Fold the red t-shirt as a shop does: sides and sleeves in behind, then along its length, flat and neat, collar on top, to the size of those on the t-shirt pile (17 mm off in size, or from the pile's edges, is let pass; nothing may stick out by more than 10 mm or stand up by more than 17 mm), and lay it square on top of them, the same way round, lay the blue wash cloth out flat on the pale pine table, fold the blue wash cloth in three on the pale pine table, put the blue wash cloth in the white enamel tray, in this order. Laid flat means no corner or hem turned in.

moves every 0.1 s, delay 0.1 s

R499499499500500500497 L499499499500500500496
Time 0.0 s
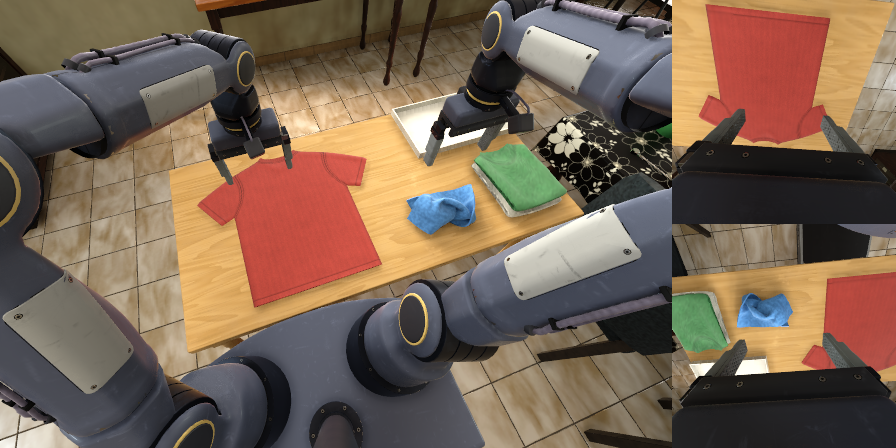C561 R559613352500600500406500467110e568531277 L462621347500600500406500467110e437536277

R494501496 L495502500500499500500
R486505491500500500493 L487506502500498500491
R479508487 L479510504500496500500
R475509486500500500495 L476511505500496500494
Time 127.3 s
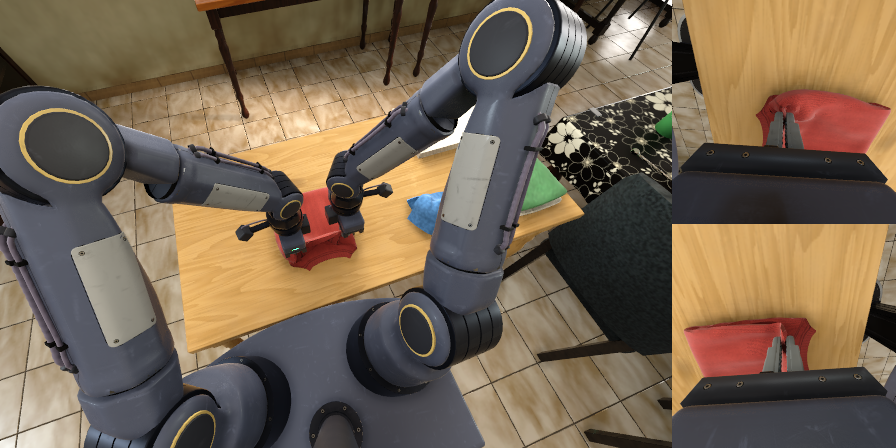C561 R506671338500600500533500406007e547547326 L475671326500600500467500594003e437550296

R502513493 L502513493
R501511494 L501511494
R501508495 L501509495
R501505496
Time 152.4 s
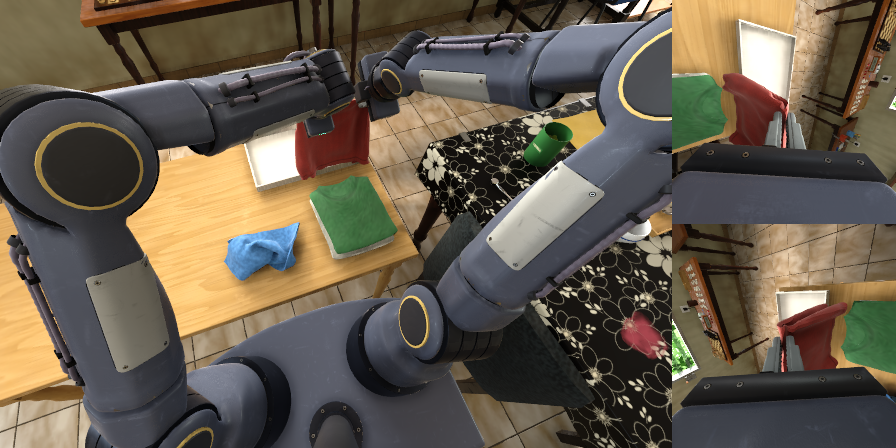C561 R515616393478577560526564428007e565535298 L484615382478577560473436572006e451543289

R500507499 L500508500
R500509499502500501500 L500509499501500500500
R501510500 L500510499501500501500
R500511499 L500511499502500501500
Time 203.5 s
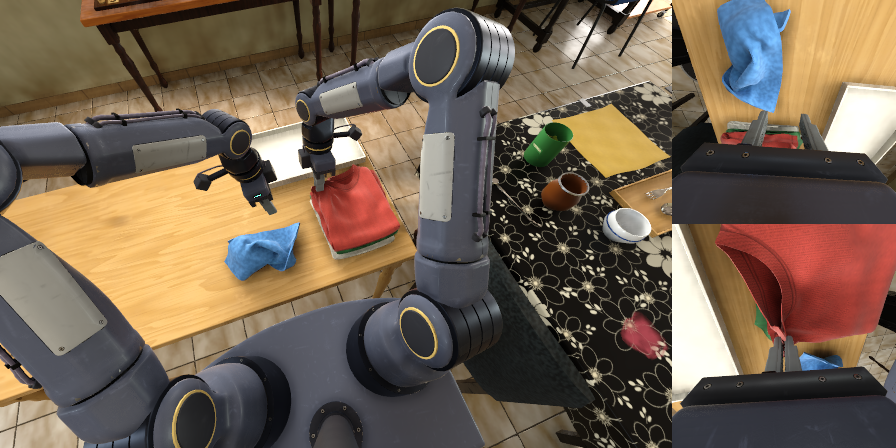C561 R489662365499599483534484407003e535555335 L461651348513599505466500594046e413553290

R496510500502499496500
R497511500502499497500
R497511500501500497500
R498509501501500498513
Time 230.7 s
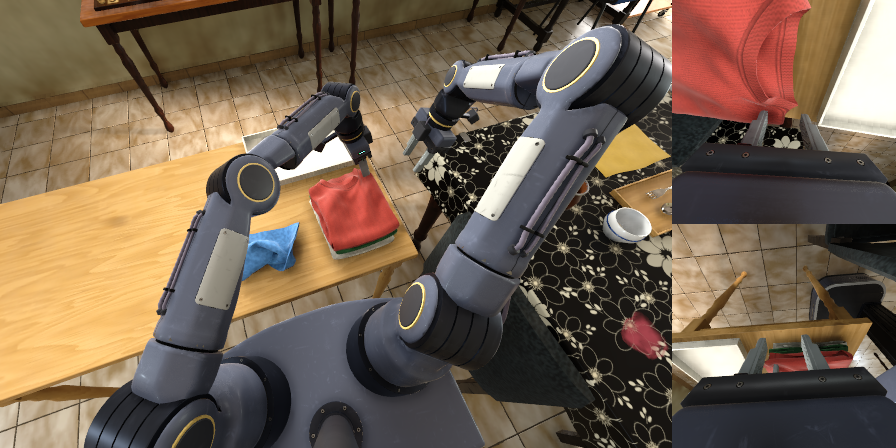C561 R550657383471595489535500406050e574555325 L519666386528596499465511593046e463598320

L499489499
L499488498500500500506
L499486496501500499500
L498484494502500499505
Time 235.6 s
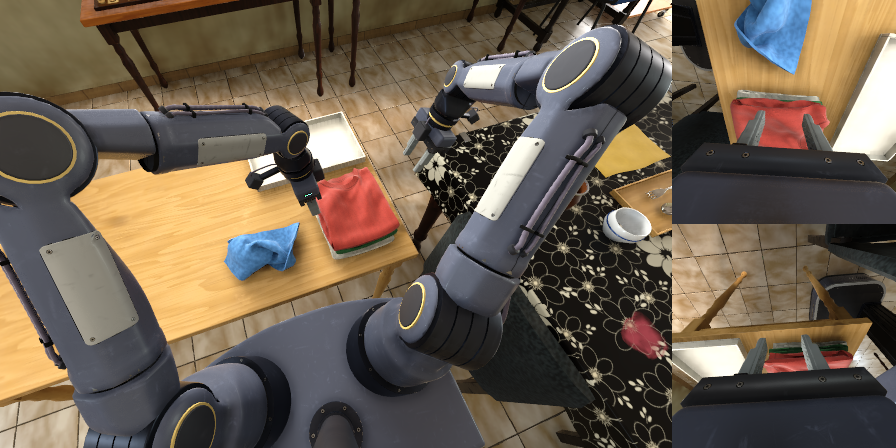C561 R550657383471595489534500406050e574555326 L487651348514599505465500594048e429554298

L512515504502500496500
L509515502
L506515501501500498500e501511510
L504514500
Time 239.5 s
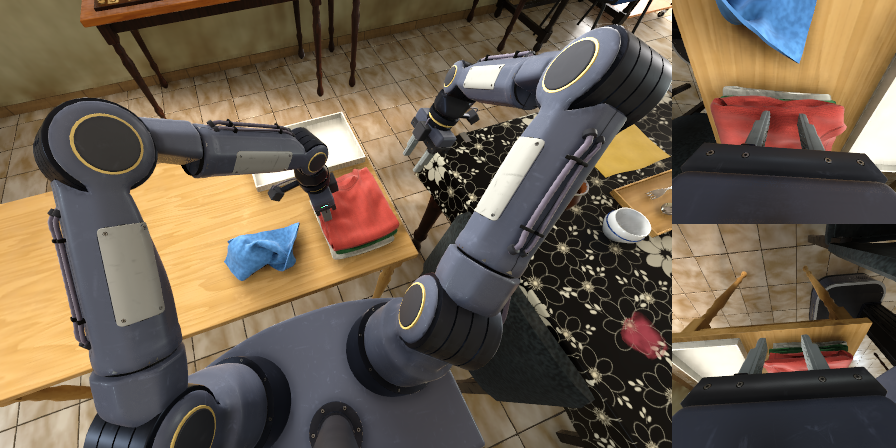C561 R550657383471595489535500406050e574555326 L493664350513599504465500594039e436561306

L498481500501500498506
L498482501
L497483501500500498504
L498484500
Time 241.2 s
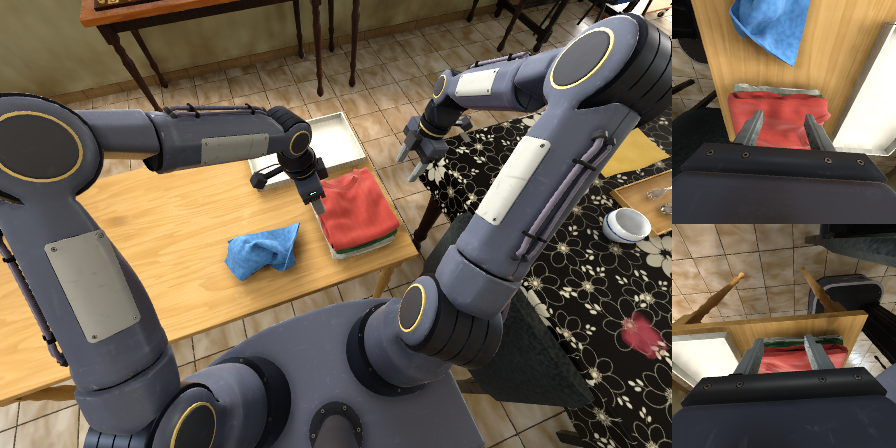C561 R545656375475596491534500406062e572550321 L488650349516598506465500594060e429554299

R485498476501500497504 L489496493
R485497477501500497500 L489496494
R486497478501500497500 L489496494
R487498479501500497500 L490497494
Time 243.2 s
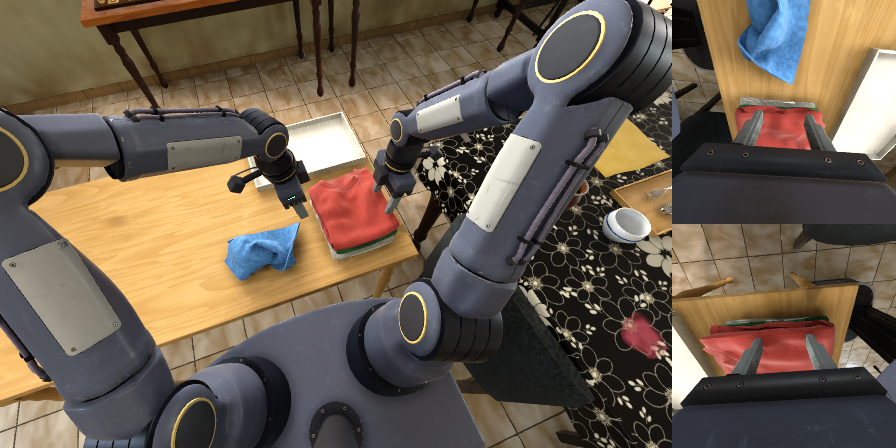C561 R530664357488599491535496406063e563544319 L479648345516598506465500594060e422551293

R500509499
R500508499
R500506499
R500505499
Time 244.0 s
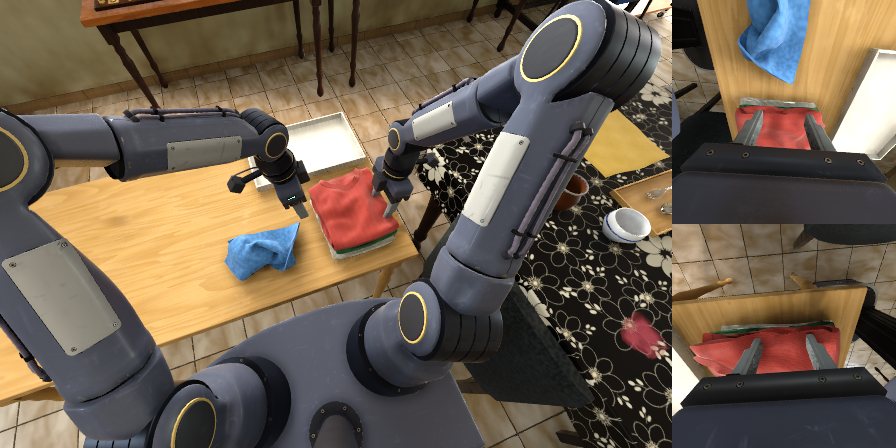C561 R530669357488599492535496406062e563547323 L479648345516598506465500594060e422551293

hold
R500497498 L496499497
R500494498 L491498494499500501500
R499491499 L488498492499500502500
R499490499 L486498492499500502500
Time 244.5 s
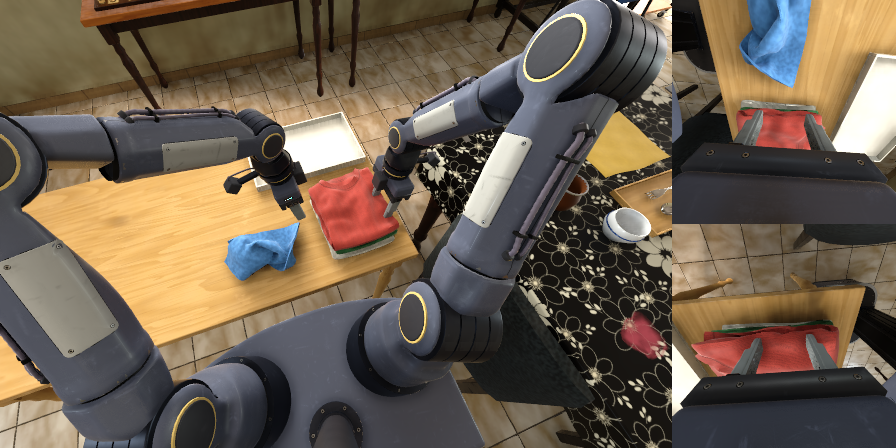C561 R530667357488599492535496406063e563547322 L477647343515599505465500594060e421550292

R499489500 L484497491500500502500
R498489499 L483497490499500502500
R498489499 L482497489499500503500
R497490500500500500496 L481498489499500503500
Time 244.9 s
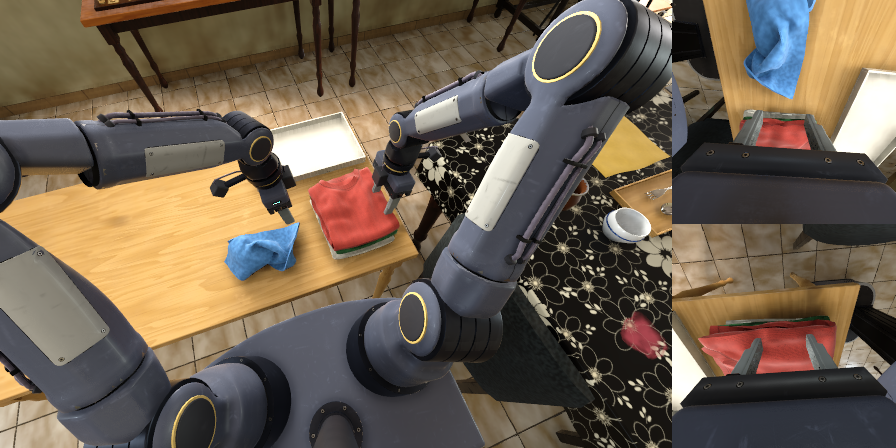C561 R530663357488599492535496406063e563545319 L471646340512599504465500594060e419548288

R493491500501500499500 L480498489499500503500
R488492499502500498491 L480497489499500503500
R481492498502500498500 L479497488499500503500
R475493497502500498496 L479497488499500503500e490497488
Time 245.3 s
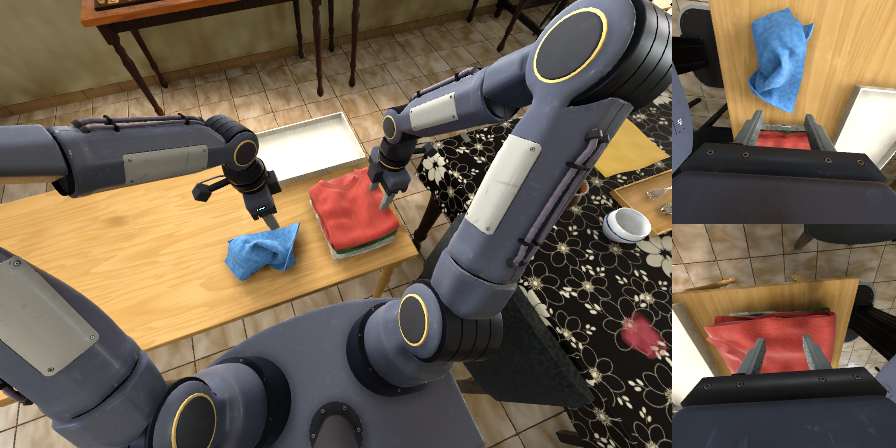C561 R526660357490599493535497406054e562543318 L463646336508600503465500594060e416546283

R472495497501500498500 L480497489499500503500
R471497496501500498496 L481498489499500503500
R472499496502500498500 L482498490499500502500
R472501495502500499495 L482497490499500502500
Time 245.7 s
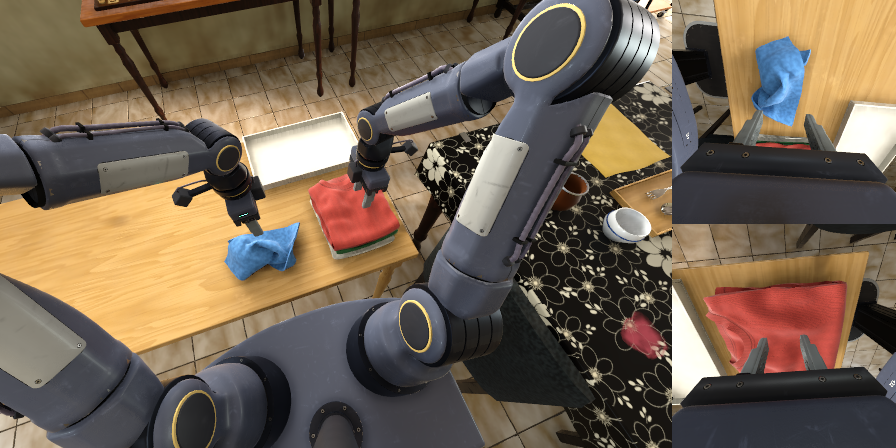C561 R515658356493600495535498406046e556542319 L455645332504600502466500594060e413544278

R475504495501500499500 L484497491499500502500
R476505495501500499496 L486498491499500503500
R481506496502500499500 L488498492
R488506497 L490498493500500502500
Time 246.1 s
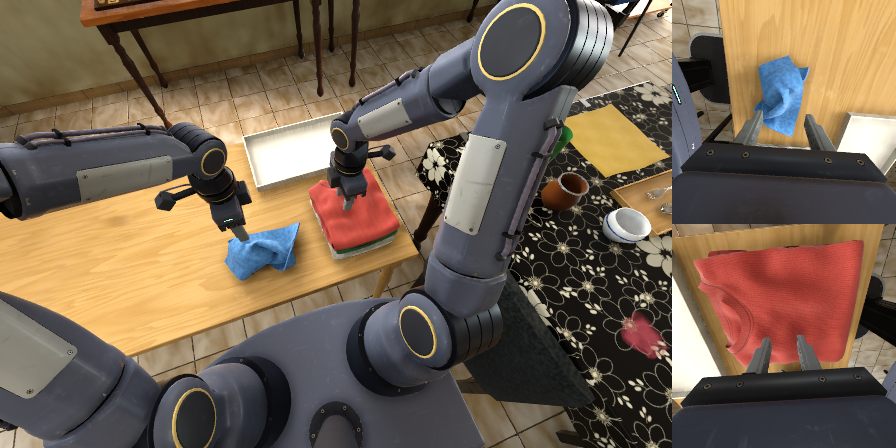C561 R504660354495600497535499406037e549543322 L448644328501600500466500594060e411543274

R494507498 L494499496
R497507499
R499507499
R499507499 L500499499
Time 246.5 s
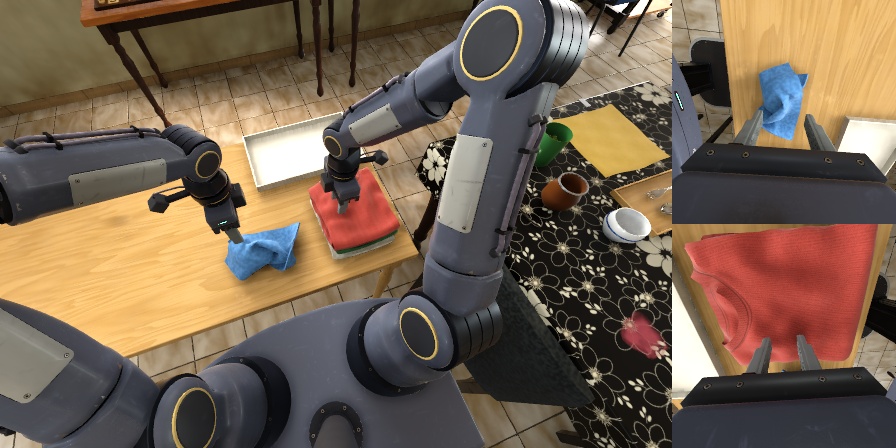C561 R502663354495600498535500406037e545544324 L446644327500600500466500594060e411542272

R500508499
R500508499
R500508499
R500507499
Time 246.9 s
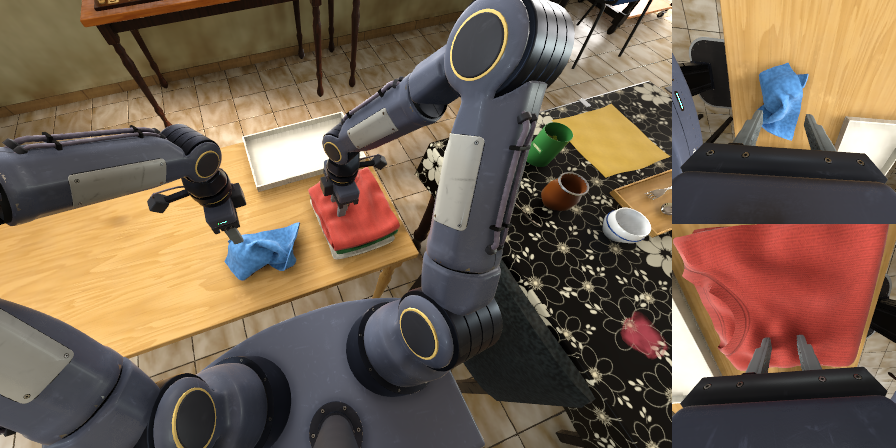C561 R502667354495600498535500406037e543546326 L446644327500600500465500594060e411542272

R500507499
R500506499
R500504499
hold
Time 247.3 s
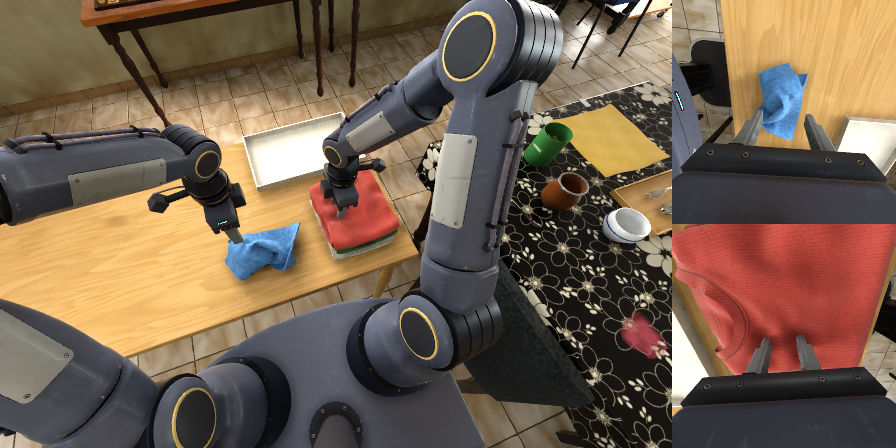C561 R501669354495600498535500406036e542547327 L446644327500600500465500594060e411542272

hold
hold
hold
L501500500
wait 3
R501498499
R501494499500500500503
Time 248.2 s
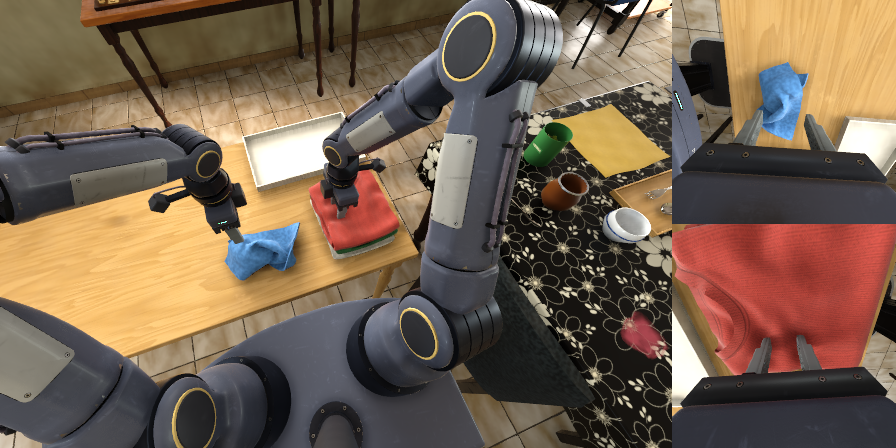C561 R501669354495600498535500406036e542547327 L446644327500600500465500594060e411542272

R500489499
R500485499500500500506
R500482499
R500481499500500500510
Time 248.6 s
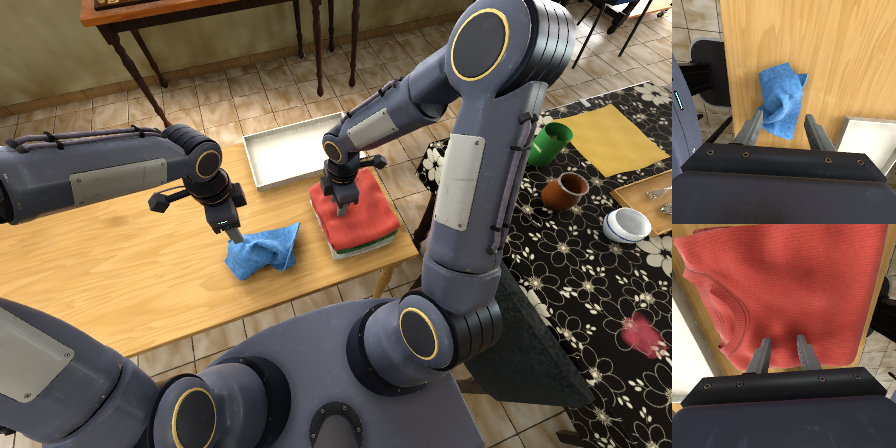C561 R502664354495600498535500406043e545544324 L446644327500600500465500594060e411542272

R501479499500500501500
R501477499499500502506
R502477500499500503500
R502477500499500502504
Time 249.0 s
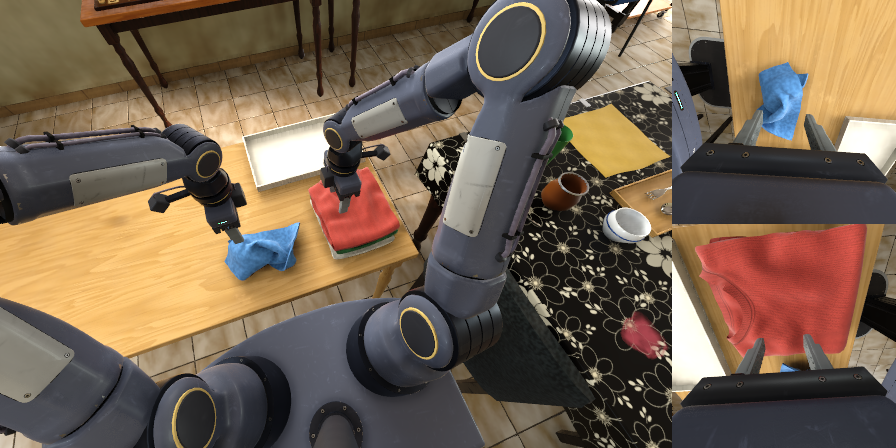C561 R502657354493600498535500406056e548542320 L446644327500600500465500594060e411542272

R503480500499500502500
R502483500
R502490500
hold
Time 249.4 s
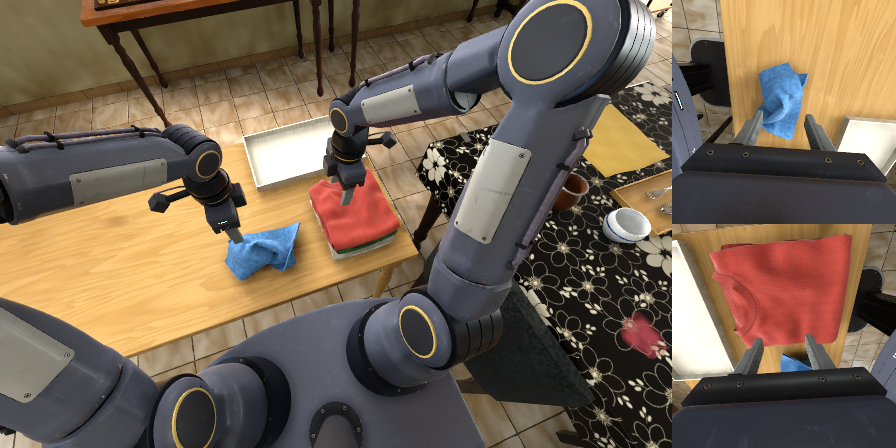C561 R503648354490599496535500406060e553539315 L446644327500600500465500594060e411542272

hold
hold
R494499497500501500500 L498503498500498499500
R487500496500502500497 L496506497500496498497
R482501494500503499500 L493510496500495498500
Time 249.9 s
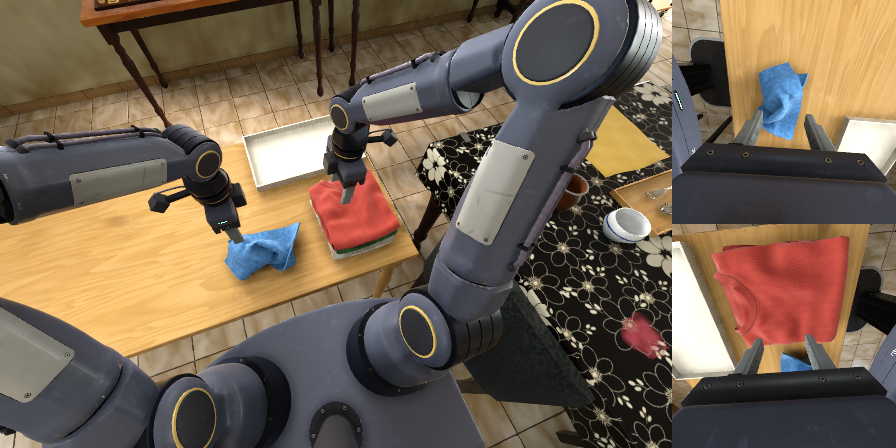C561 R502648354490599496534500406060e552539315 L446644327500600500465500594060e410542272

R481502494499503499500 L492511496501494498500
R479502493499504499500 L492512496501494497500
R478504492499504499494 L492513497501493497497
R478505492500504499500 L491515496501492497500
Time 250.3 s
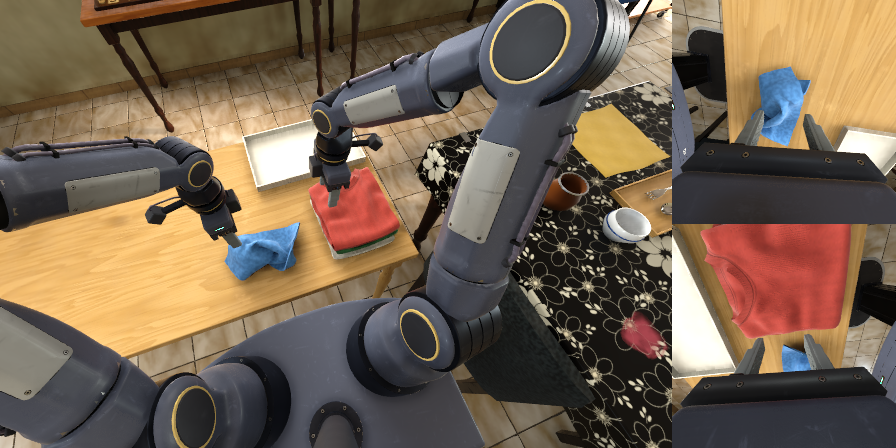C561 R494649352492600496530498405057e547540317 L443649326504600501457501590057e409543272

R479506493500504499500 L490515496501492497500
R479507494499505499500 L490515496501492497500
R479509494499505499497 L489516495501492497496
R482510495499504499500 L490515495501492497500
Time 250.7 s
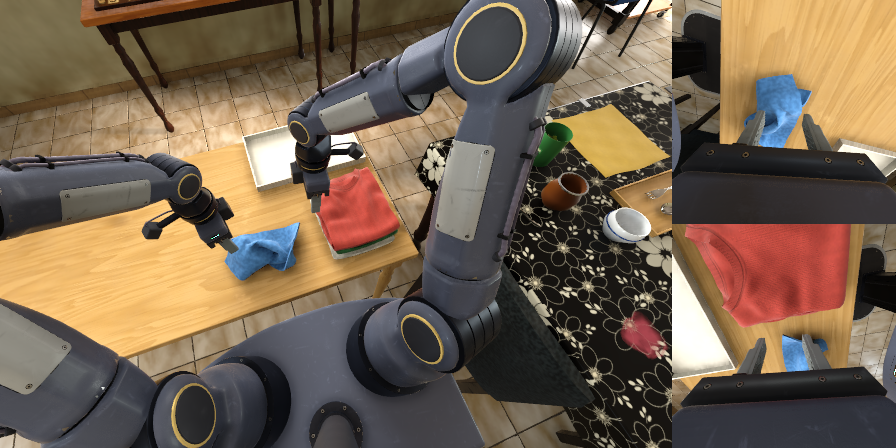C561 R484652349494600495523496403049e538542321 L438656325508600503446502584050e406545272

R484512495500503499500 L490515496501491497500
R485515496500503499500 L491514497501492497500
R486517496500503499500 L491513496501493497497
R488518497 L492513496501493497500
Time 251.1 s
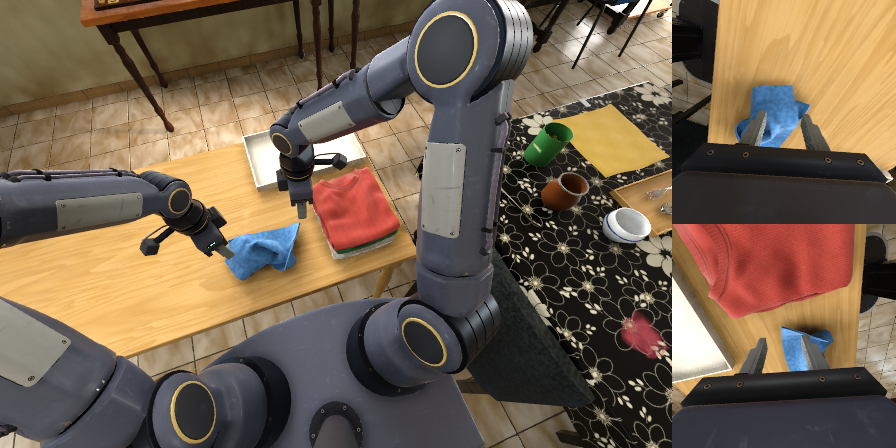C561 R478657347495600495518496402049e532545323 L435662324512599505437503578050e403546273

R491517497500502500497 L493511497501494497500
R492516498499502500500 L494510497501495498500
R494513498499502500500e486507504 L494508497501495499500
R497508498e490504501 L497505498
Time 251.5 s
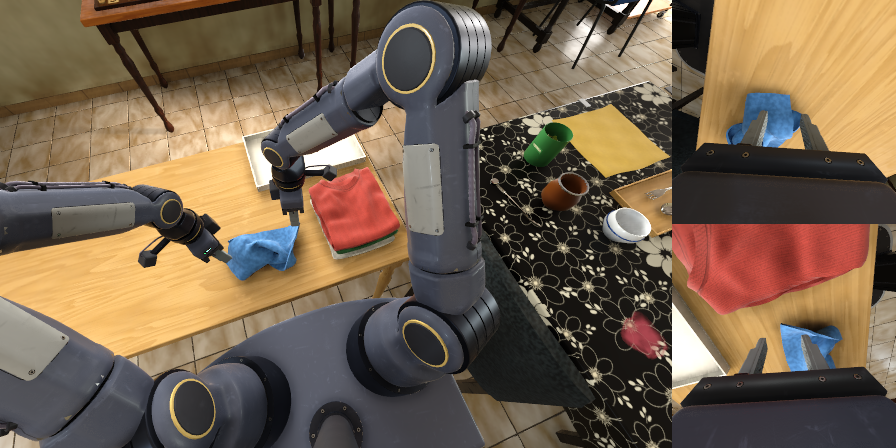C561 R474664347496600494515495401049e525548327 L432667322515598508431505572047e401549273

Re496501500
hold
hold
hold
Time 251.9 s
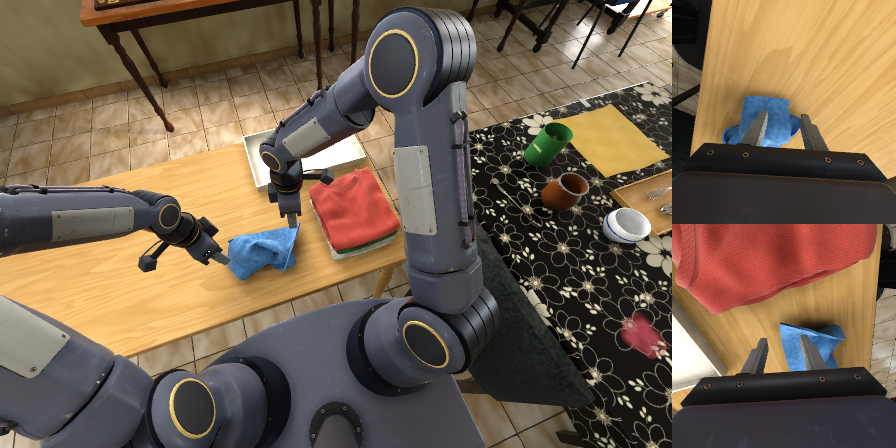C561 R473666346495600494514494401046e523549327 L431668322515598509429505570047e401549273

hold
hold
hold
R501499500
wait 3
R499502499501500500500 L501501500
R497505499 L502504500
R496508498 L502506501
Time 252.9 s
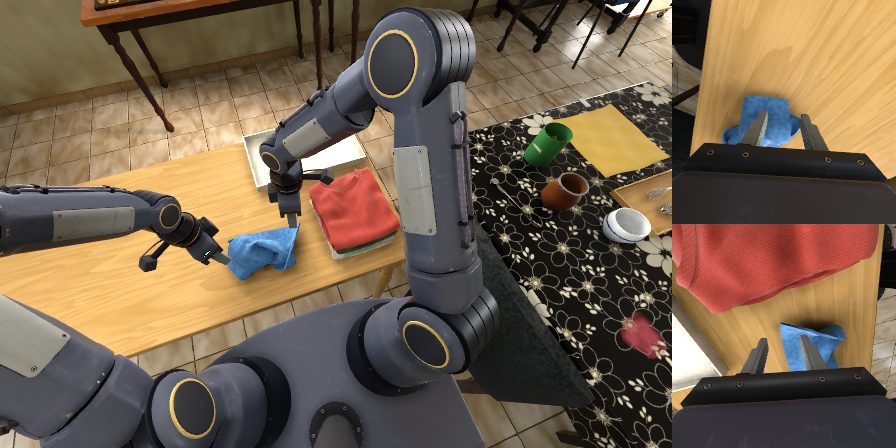C561 R472667346496600494514495401046e522549327 L431669322515598509429505570047e400549273

R496508499501500500500 L502507501
R496508499 L502507501501500500500
R498509499 L502507500
R500510499501500501500 L502508500
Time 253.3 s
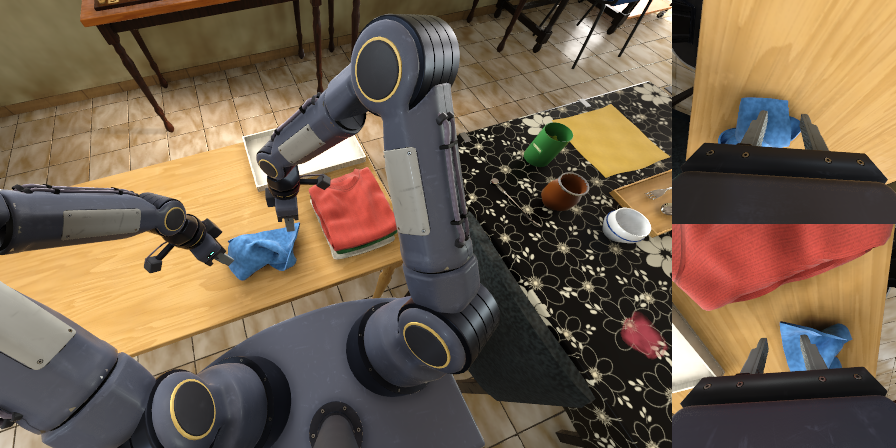C561 R471670346496600495514496401046e519551328 L431672323515598509429505570047e401551276

R502510500 L501508500501500501500
R503509500 L501507500
R504509500 L501507499
R504508500 L500507499
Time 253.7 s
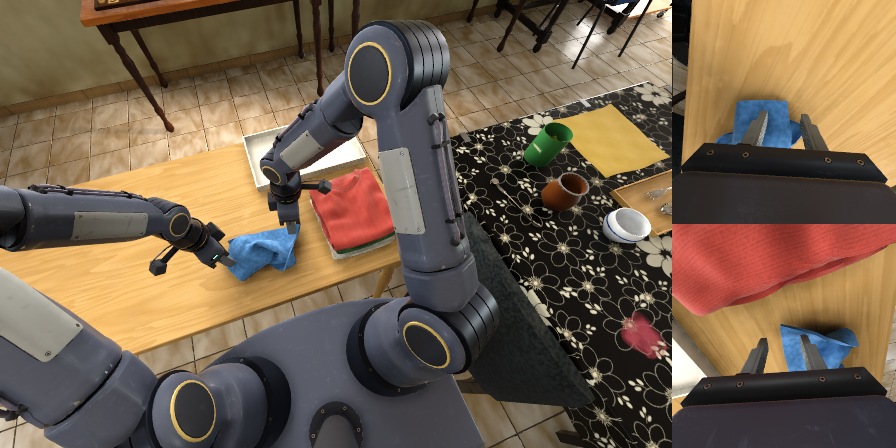C561 R471675346495600496515497401046e517553329 L432675323515598510429504571047e402552279

R504508500 L500507499
R504508500 L500507499
R503507500 L500506499
R502506500 L500505499
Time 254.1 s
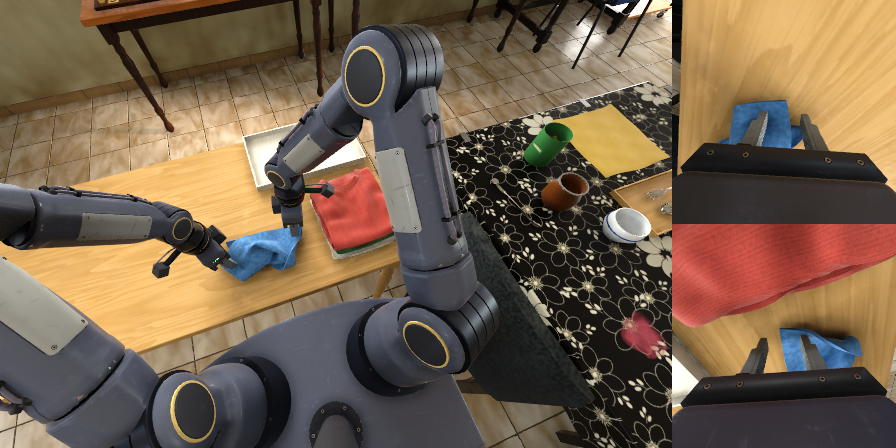C561 R473678346495600496514497401046e517555330 L431679323515598510429504570047e402554282

R502506500 L500504499
R503505500 L500504498
R502504500 L500503498
L500502498
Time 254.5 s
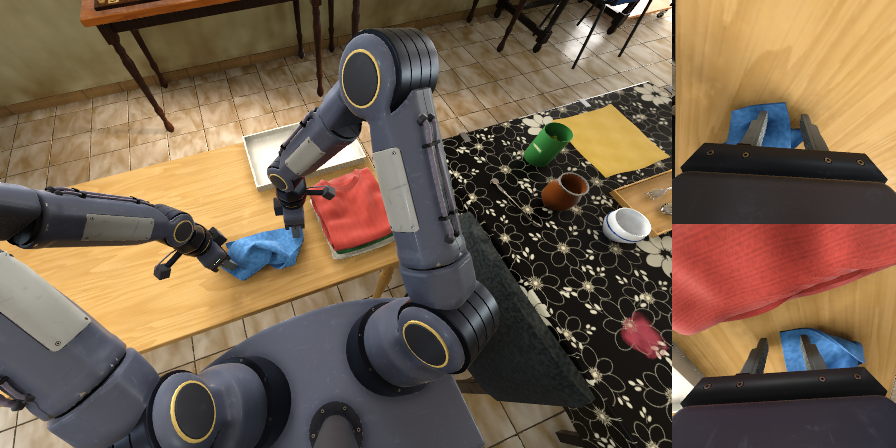C561 R473681347495600496515497401046e516557332 L431680323515598510429504570047e402555283

L500501499
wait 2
R501500499500500500496 L501500499500500500495
R501500498500500500492 L502500498500500500491
R501500497
R502500496501500500488 L502500497500500501488
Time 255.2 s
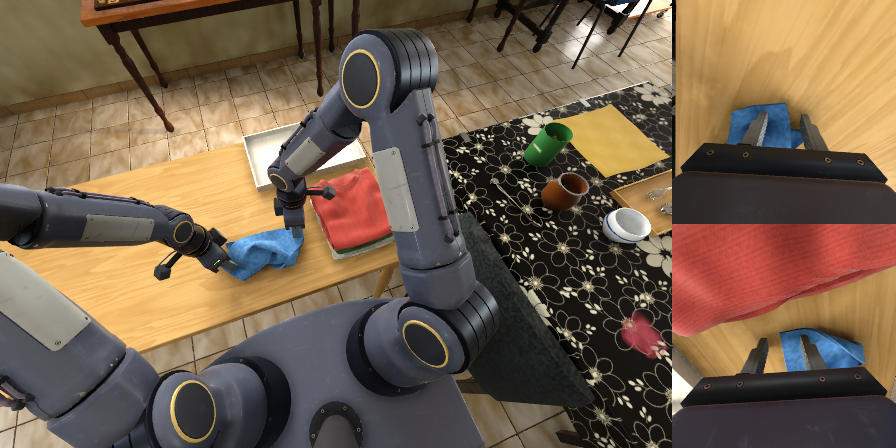C561 R473681347495600495514496401046e516557332 L431681322515598510429504570046e402555283

L502500497
R501500498500500500496 L502500498500500500495
R501501497 L502500498
R501501497500500500496 L502500498501500500497
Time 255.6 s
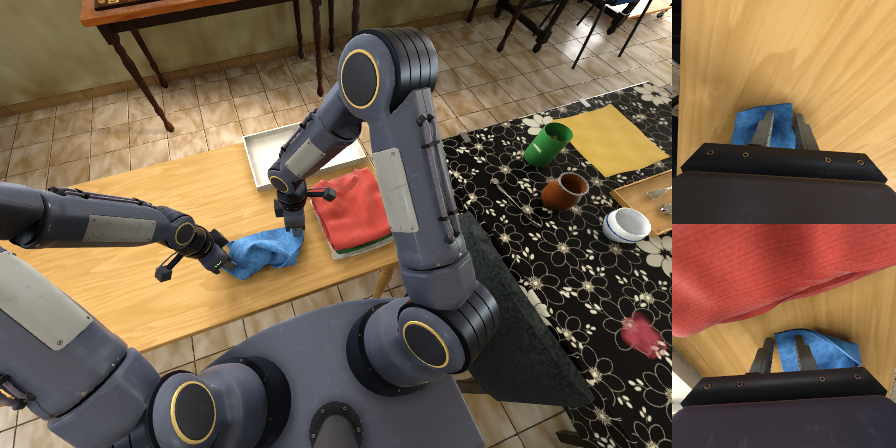C561 R473681346495600496515496401031e516556332 L432681322515598510429504570029e402555284

R501500496 L503500498
R501500496501500500496 L503500498500500501495
L503501497
R501500497500500500496 L502500497500500500497
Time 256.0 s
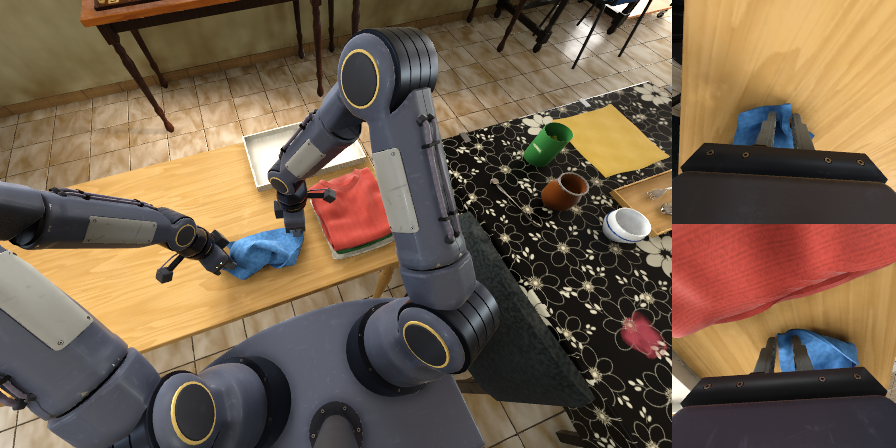C561 R474681344495600496515497401022e515556331 L433681321514598510429503571021e404554284

R501501496 L502500497
R501501496500500500496 L502501498500500500496
R501500496 L503500498
L502500498
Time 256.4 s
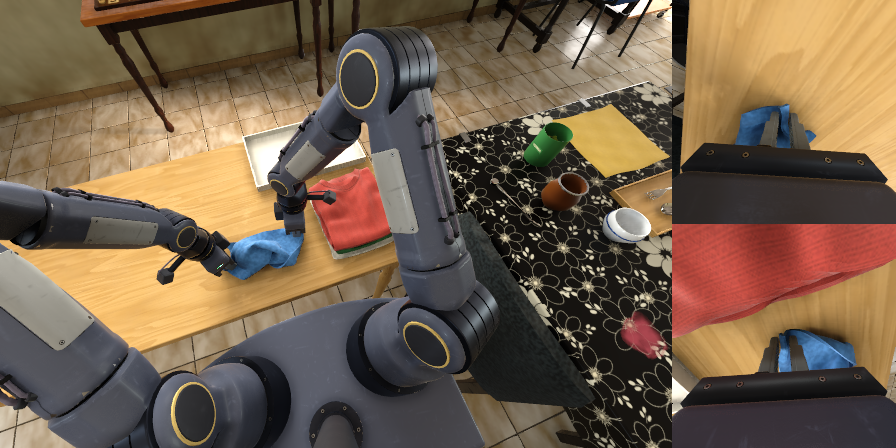C561 R474681344495600496514496401014e515556331 L433681320515598510429504571014e404554284

hold
R501501498
hold
hold
R501500497500500500497 L502500498500500500496
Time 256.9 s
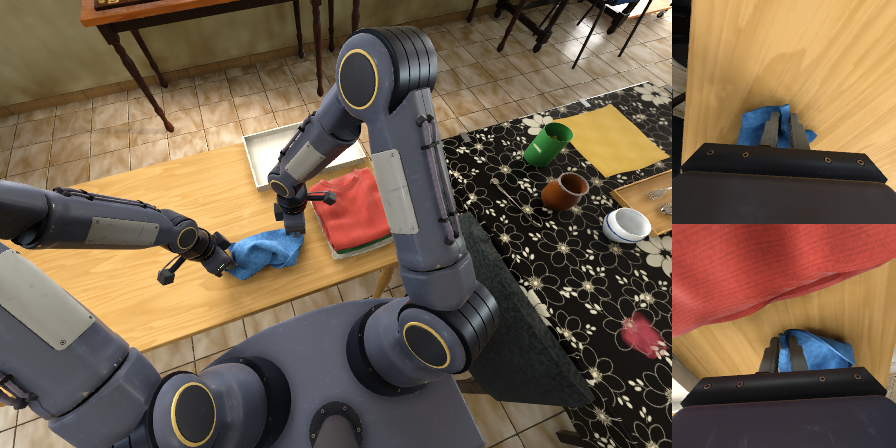C561 R474681343495600496514497401014e515556330 L434681320515598510429503571014e404553284

R501500496500500500493 L502500497500500500493
R501500496 L502500497
R501500497 L502500498
L502499499500500500497
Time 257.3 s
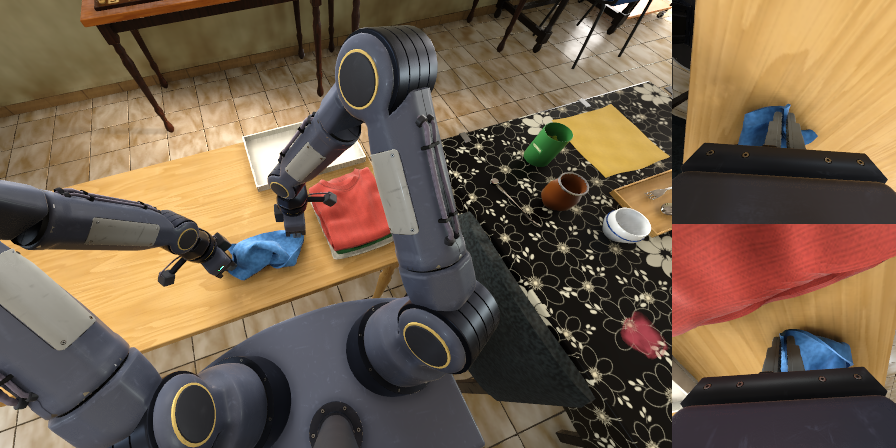C561 R474681342495600496514497401006e515555330 L434680319515598510429504571006e404553284

R500500499500500500497
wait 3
L501500499500500500508
R501500499500500500508
hold
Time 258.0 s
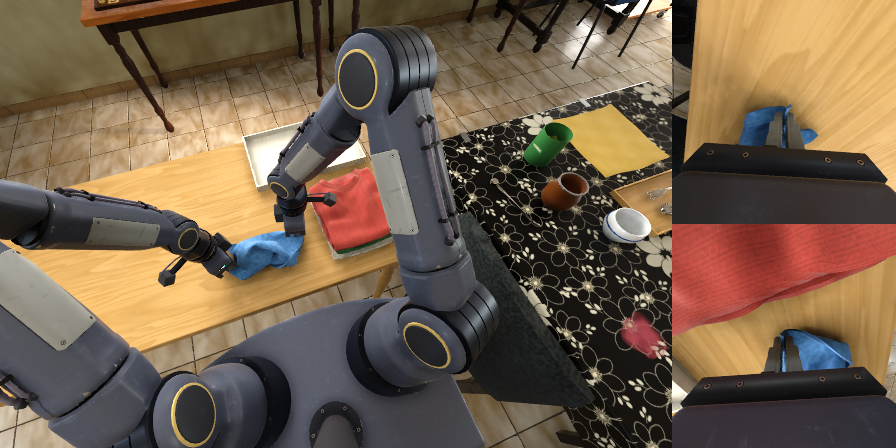C561 R474681342495600496514497401005e515555330 L435680319515598510429504571004e405553284

L501500499
hold
hold
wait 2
R500494499500499500500 L500494499500501500500
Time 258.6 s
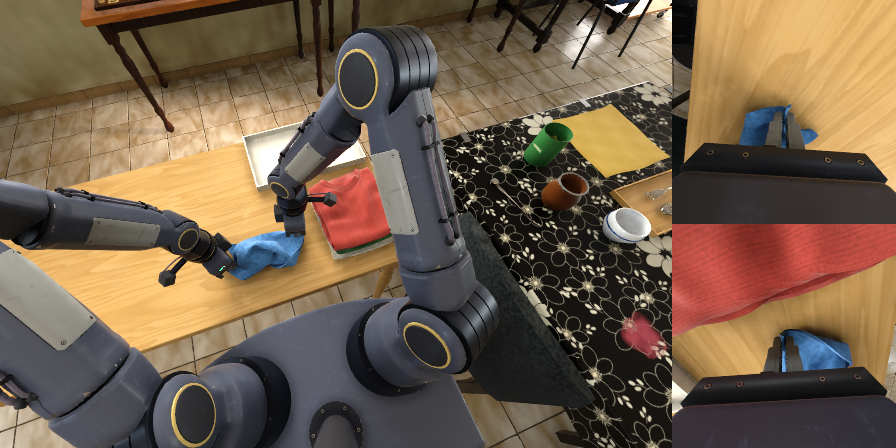C561 R474681342495600496514496401006e515555330 L435680319515598510429504571005e405553284

R500487499 L500487499500502500500
R500482499500498500500 L499482500500503500500
R500481499500497500500 L498480500500503500500
R500480499500497500500 L497478500500503500500
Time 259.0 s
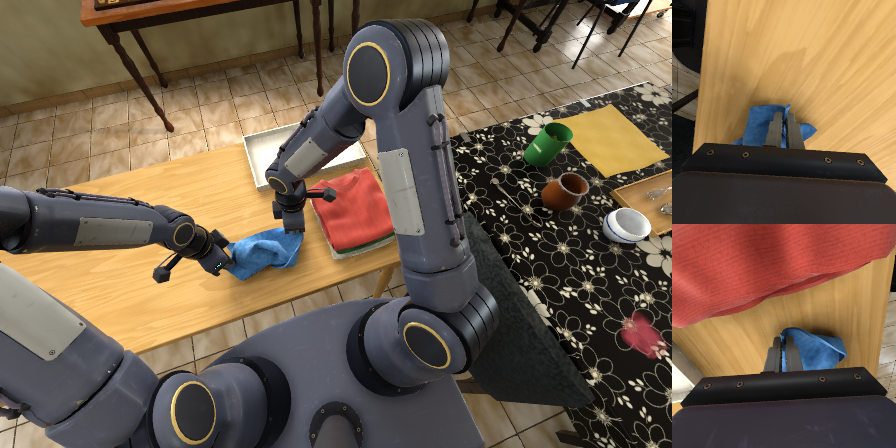C561 R474675342496600496517496402006e518552328 L434674319515598509432504573005e403550278

R499477498500497500500 L496477500500504500500
R498475498501497501500 L496476500501505501500
R497475499501497501500 L495475500501505501500
R497474499501497501500 L493474501501505501500
